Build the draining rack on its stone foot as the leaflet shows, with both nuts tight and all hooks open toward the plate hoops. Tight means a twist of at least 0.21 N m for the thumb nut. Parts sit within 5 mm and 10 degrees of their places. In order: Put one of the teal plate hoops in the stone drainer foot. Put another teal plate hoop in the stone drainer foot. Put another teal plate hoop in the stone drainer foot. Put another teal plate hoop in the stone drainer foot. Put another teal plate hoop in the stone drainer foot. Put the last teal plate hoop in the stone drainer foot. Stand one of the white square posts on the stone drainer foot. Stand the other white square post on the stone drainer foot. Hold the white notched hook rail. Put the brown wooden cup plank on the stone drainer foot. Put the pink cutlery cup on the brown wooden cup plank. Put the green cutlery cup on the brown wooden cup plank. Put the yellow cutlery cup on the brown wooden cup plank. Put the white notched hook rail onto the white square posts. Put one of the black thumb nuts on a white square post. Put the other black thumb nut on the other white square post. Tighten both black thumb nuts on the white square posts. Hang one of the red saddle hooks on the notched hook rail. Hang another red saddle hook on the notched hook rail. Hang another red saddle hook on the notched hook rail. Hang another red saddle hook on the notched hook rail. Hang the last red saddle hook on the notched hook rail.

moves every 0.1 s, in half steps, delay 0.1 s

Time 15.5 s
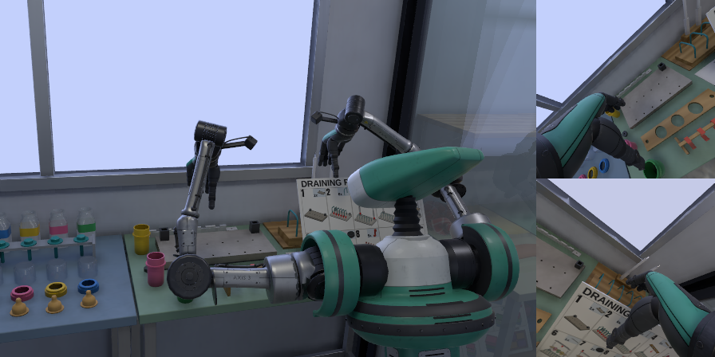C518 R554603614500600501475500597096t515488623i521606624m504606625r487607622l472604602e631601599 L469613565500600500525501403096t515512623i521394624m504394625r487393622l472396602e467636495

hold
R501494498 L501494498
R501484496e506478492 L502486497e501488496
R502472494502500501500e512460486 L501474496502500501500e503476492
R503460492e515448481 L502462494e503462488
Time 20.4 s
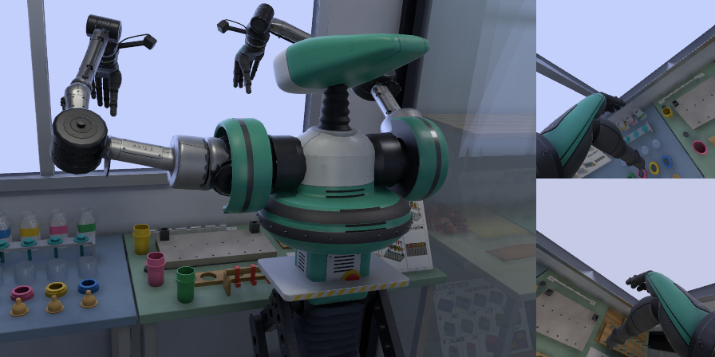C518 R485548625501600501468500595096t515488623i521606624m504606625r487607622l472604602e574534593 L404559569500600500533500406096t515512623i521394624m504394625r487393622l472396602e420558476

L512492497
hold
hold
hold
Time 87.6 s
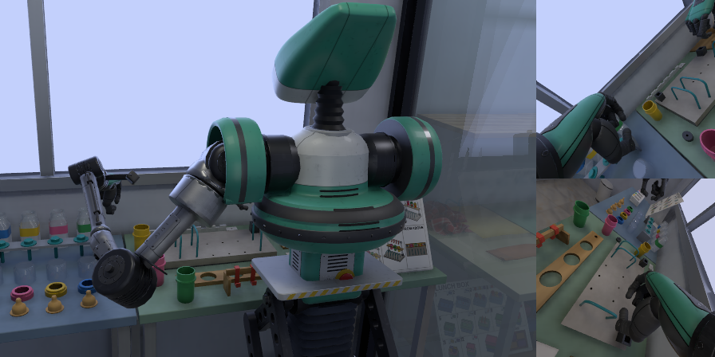C518 R503644628507600503404507472009t518530606i517565608m506543574r490541566l479539560e601587605 L406628573500595531499531405006t518468606i518437608m507457574r490460566l479461560e441623467

R605500549502498494500
R605500547502498494500
R605500547e552488485
R605500549499498496500
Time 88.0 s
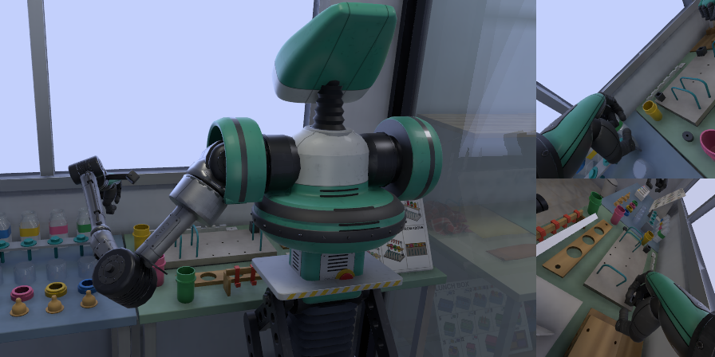C518 R526644638510599504405511471009t518530606i517565608m506543574r490541566l479539560e614586602 L406628573500595531499531405006t518468606i518437608m507457574r490460566l479461560e441623467

R605500549501498496500
R605500547502498494500
R607500547500498494500
R605500549499498496500e524488488
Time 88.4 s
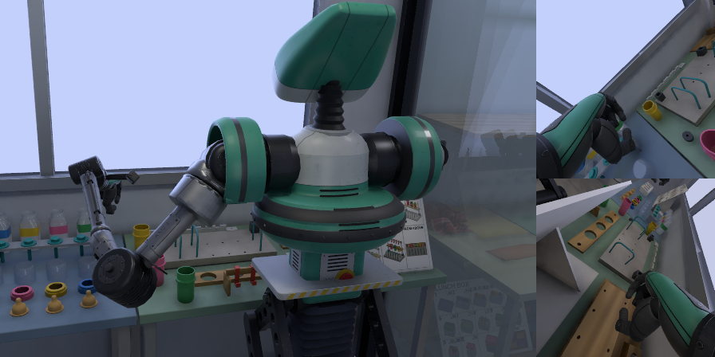C518 R548644649513599505406514469009t518530606i517565608m506543574r490541566l479539560e622585598 L406628573500595531499531405006t518468606i518437608m507457574r490460566l479461560e441622467

R602502546501498496500
R590504541501498496500
R576512535501498496500
R551520524
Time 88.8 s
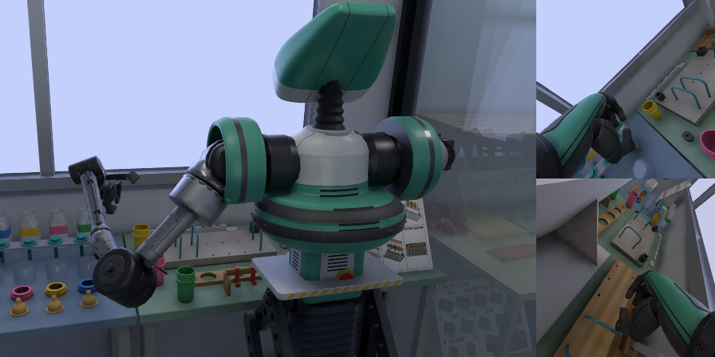C518 R569645659514599506406515468009t518529606i517565608m506543574r490541566l479539560e625584597 L406628573500595531499531405006t518468606i518437608m507457574r490460566l479461560e441622467

R530526512
R511522505501500498500
R504516501
R500508500
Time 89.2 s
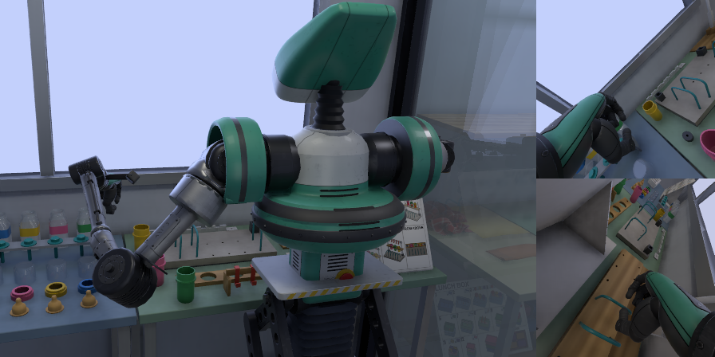C518 R574649662515599506407516468009t518529606i517565608m506543574r490541566l479539560e624585597 L406628573500595531499531405006t518468606i518437608m507457574r490460566l479461560e441622467

hold
hold
hold
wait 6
R501504498t500502500i500498500
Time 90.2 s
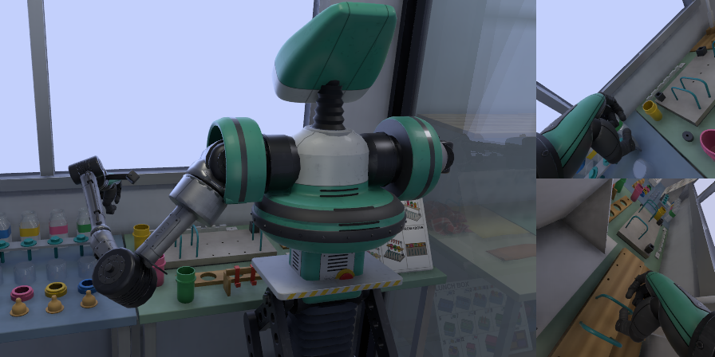C518 R574650662516599506407517468009t518529606i517565608m506543574r490541566l479539560e624586597 L406628573500595531499531405006t518468606i518437608m507457574r490460566l479461560e441622467

R501510498t500502499i500498499l500500499
R501518498t500501500i500498500
R500522500t500502499i500498499
R500518500t501504499i501496499m500500497r500500497l501501498
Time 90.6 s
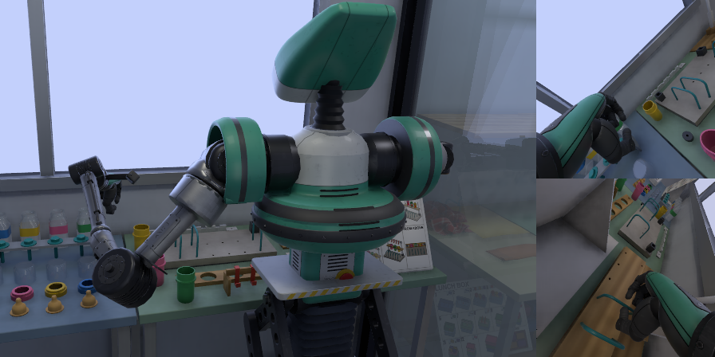C518 R574654661516599506407517468006t518531606i518563608m506543574r490541566l478539559e623587597 L406628573500595531499531405006t518468606i518437608m507457574r490460566l479461560e441622467

R498512499t500500501i500500501m500501500r500499500l501500500
Rt500499501i500501501m500500501r500500501l500500501
hold
Rt500502500i500497500
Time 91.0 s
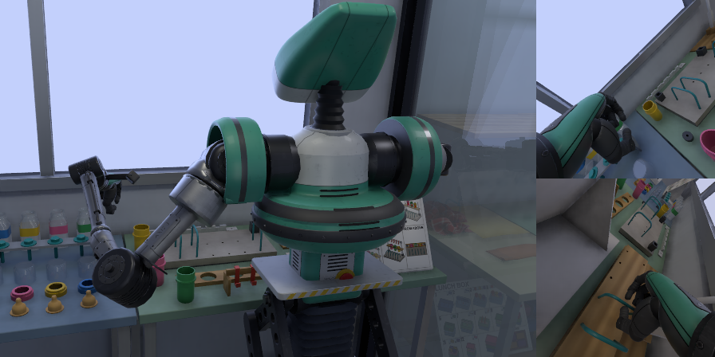C518 R574655661516599506407517468006t518532606i518562608m506543574r490540566l479539559e623588597 L406628573500595531499531405006t518468606i518437608m507457574r490460566l479461560e441622467

Rt500505500i501495500
Ri501495500
Ri501495500
Ri500495500
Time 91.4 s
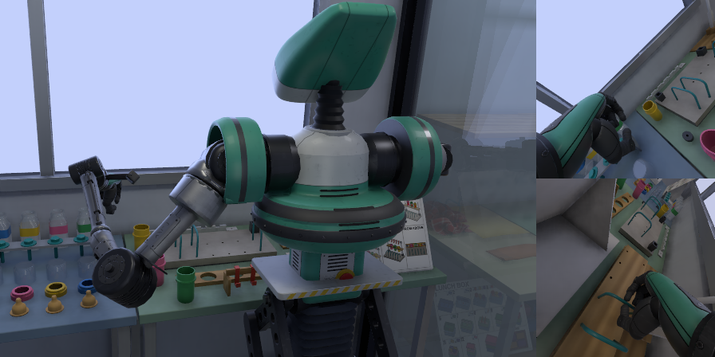C518 R574655661516599506407517468000t518537607i519557608m506543574r490541566l478539560e623588597 L406628573500595531499531405006t518468606i518437608m507457574r490460566l479461560e441622467

Rt500501500i500495500
Rt500498499i500499499
Rt500501497i500498497m500500498r500500498l501500498
Rt501504497i501496497m500500497r500500497
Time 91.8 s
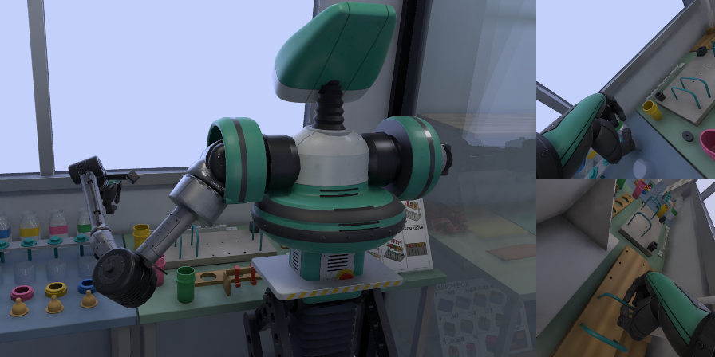C518 R574655661516599506407517468000t518535606i519554608m507543574r490541566l479539559e623588597 L406628573500595531499531405006t518468606i518437608m507457574r490460566l479461560e441622467

Ri501497498m500500497r500500497l501500497
Rt501505499i501496499m500500497r500500497
Rt500504499m500500497r500500497l501500497
Rm500500497r500500497
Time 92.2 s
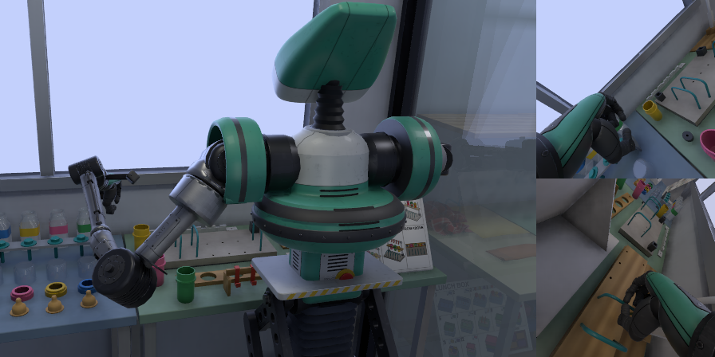C518 R574655661516599506407517468000t518537605i520553607m507543570r490540562l479539556e623588597 L406628573500595531499531405006t518468606i518437608m507457574r490460566l479461560e441622467

Rm500500497r500500497l500500498
R502498501m500500497r500500497l500500498
R502492501m500500497l500501498
R500480500
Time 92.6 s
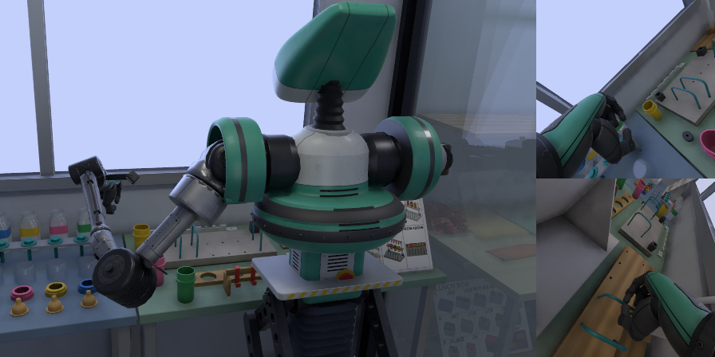C518 R574654662516599506407517468000t518537605i520553608m507543566r490540558l479539553e623587597 L406628573500595531499531405006t518468606i518437608m507457574r490460566l479461560e441622467

R498468499t500505498i500495497m500501498r500501498l500501499
R500456500
R502452501e508478500
R500460500t501505498m500501499r499501499l500501499e506478502
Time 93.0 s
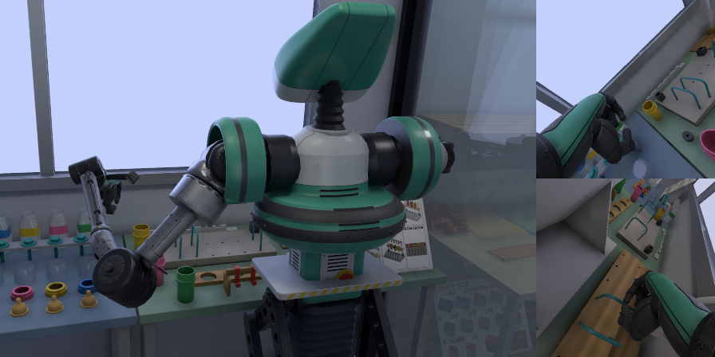C518 R574647662516599506407517468000t517537606i519553608m507544564r490541557l479540552e624585597 L406628573500595531499531405006t518468606i518437608m507457574r490460566l479461560e441622467

R500472500
R500484500
Rr500502499
hold
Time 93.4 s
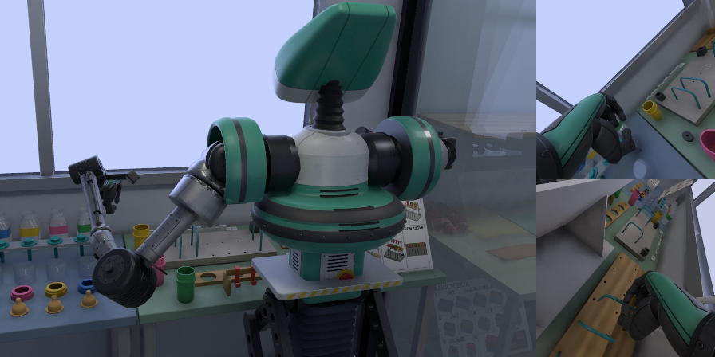C518 R574642661516599506407517468000t518538606i519553608m507545563r490542556l478541551e625582597 L406628573500595531499531405006t518468606i518437608m507457574r490460566l479461560e441623467

hold
R492488498
R483476493
R471456486498500499500
R456442480
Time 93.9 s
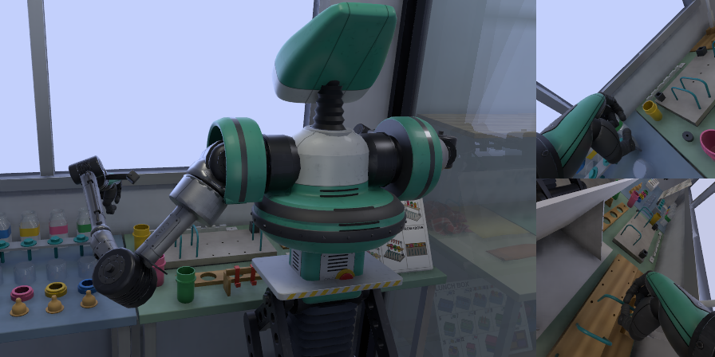C518 R571637660516599506407517468000t518538606i519553608m507545563r490543556l478541551e625581597 L406628573500595531499531405006t518468606i518437608m507457574r490460566l479461560e441623467

R436442470498502499500
R421454464
R408470459498500499500
R401486453e471494517
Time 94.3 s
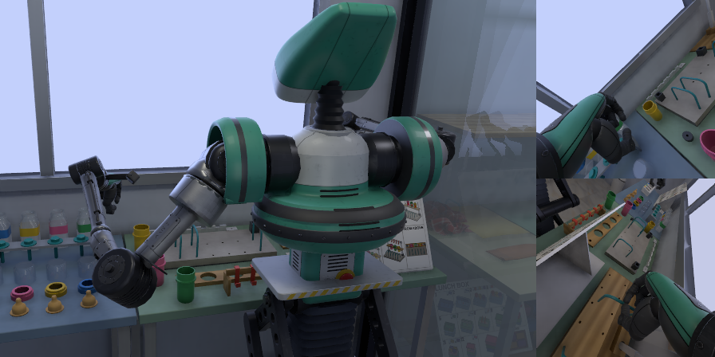C518 R558628653516599505407517468000t518538606i519553608m507545563r490543556l478541551e624579598 L406628573500595531499531405006t518468606i518437608m507457574r490460566l479461560e441623467

R397496452496500499500e464494517
R395498451e457498520
R393500451e451502520
R395498451498500501500e447502519
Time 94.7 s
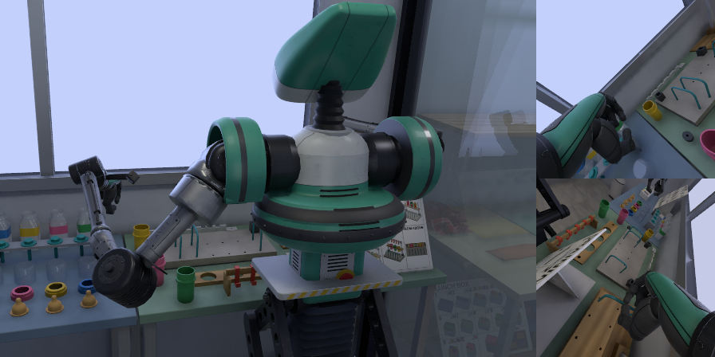C518 R536627643517598503407517468000t518538606i519553608m507545563r490543556l478541551e616578602 L406628573500595531499531405006t518468606i518437608m507457574r490460566l479461560e441622467

R395498451e439502519
R396500449498500499500e433502517
R396498449e430500514
R395498451e427498511
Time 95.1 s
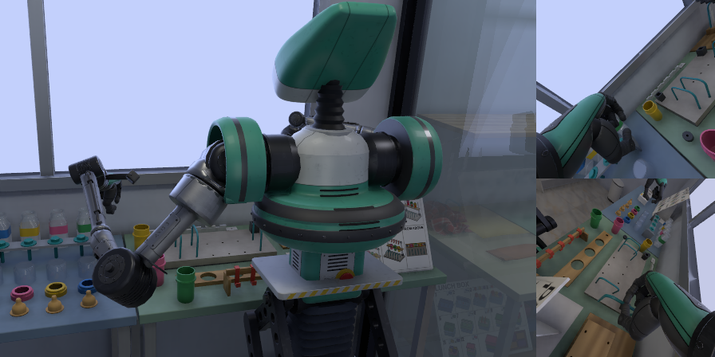C518 R511627630518598501407517467000t518538606i519553608m507545563r490543556l478541551e599578606 L406628573500595531499531405006t518468606i518437608m507457574r490460566l479461560e441622467

R395498451498500501500e421498508
R397500452e417498502
R397502452e414500498
R401506453498500499500e411502491
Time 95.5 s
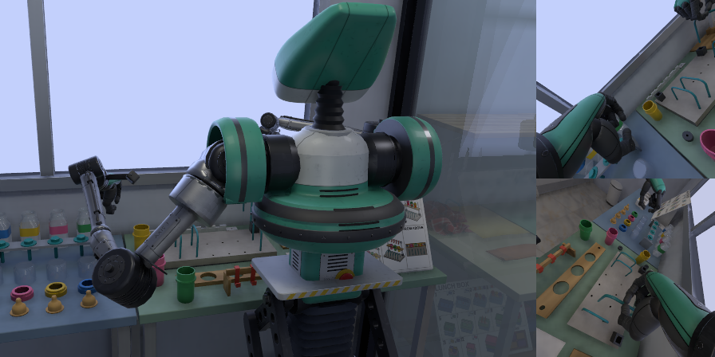C518 R488627620518598500407517467000t518538606i519553608m507545563r490543556l478541551e581578607 L406628573500595531499531405006t518468606i518437608m507457574r490460566l479461560e441622467

R409526455e415512485
R419544462e427518480
R438562469499500502500e441528480
R456568478
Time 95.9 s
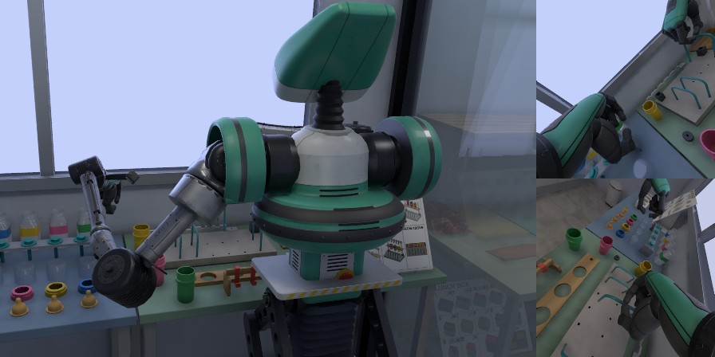C518 R471636611519598498407517467000t518538606i519553608m507545563r490543556l478541551e564581602 L405628573500595531499531405006t518468606i518437608m507457574r490460566l479461560e441622467

R475562487
R485550494
R495532497500500500500
R499518498
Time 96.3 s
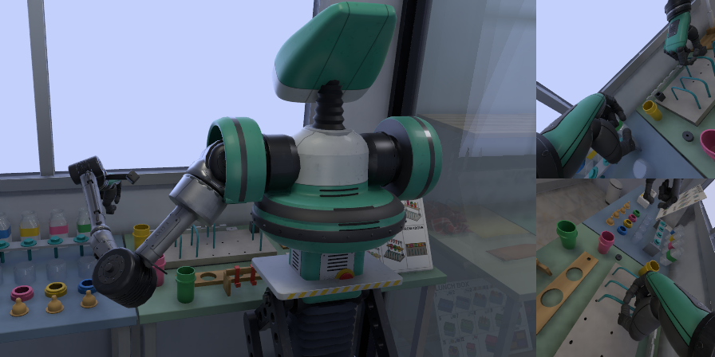C518 R467647609519598497407517467000t518538606i519553608m507545563r490543556l478541551e559587600 L406628573500595531499531405006t518468606i518437608m507457574r490460566l479461560e441622467

hold
hold
hold
hold
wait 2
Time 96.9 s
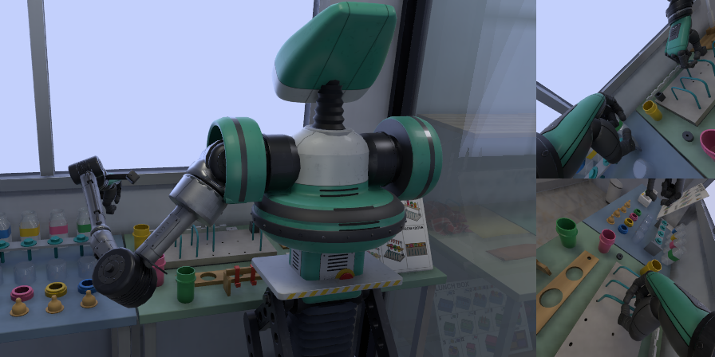C518 R467648609519598498407517467000t518538606i519553608m507545563r490543556l478541551e559587599 L406628573500595531499531405006t518468606i518437608m507457574r490460566l479461560e441622467

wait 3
R502504499498500501500
R502508499
R502510499
R500510500
R500512500
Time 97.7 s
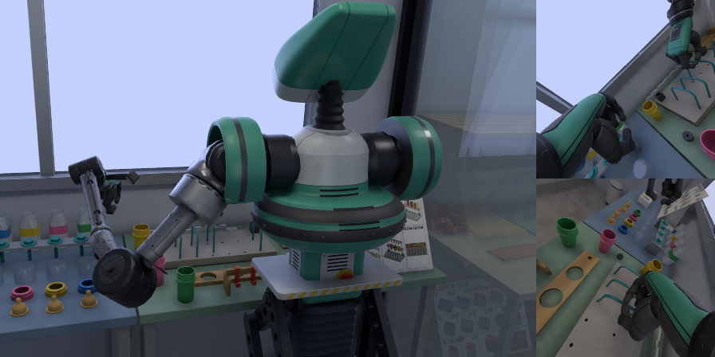C518 R467649609518598497407516466000t518538606i519553608m507545563r490543556l478541551e560589599 L406628573500595531499531405006t518468606i518437608m507457574r490460566l479461560e441622467

R500510500499502502500
R500508500
R500506500500500500500
hold
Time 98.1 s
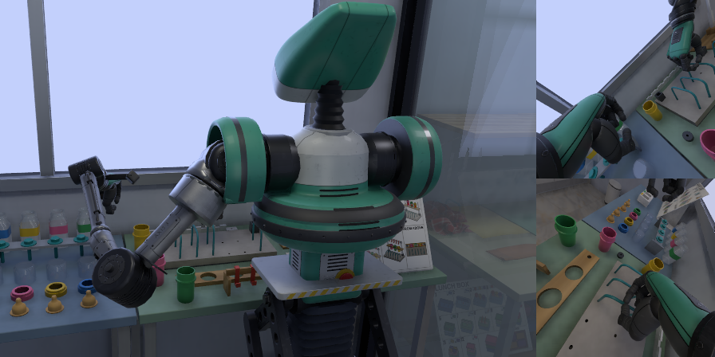C518 R467652609518598496407515467000t518538606i519553608m507545563r490543556l478541551e560590599 L406628573500595531499531405006t518468606i518437608m507457574r490460566l479461560e441622467

hold
hold
R500502500
R500508500
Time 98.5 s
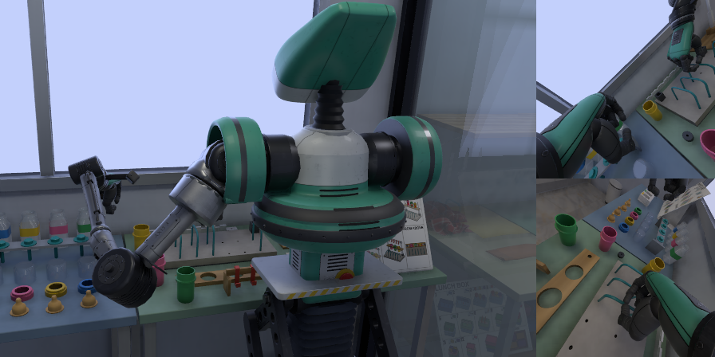C518 R467652609518598496407516467000t518538606i519553608m507545563r490543556l478541551e559590599 L406628573500595531499531405006t518468606i518437608m507457574r490460566l479461560e441622467

R500514500
R500516500
R500514500
R501510498t500503499
